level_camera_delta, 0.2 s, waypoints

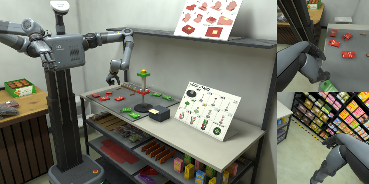R -465 286 1147, 0 100 0, 67 0 -74, 96, tips 17 -13 122, 29 106 123, 6 107 125, -18 107 121. L -185 568 1707, 37 86 35, 90 -25 -35, 22, tips 17 -20 124, 26 -73 125, 6 -44 75, -13 -40 67. Base. Camera 806, 0 35 94, 100 1 0

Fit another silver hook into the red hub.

R500500500500500500500 L468503543502478513499t500500500i500500500m500501500r500500500 B500500500
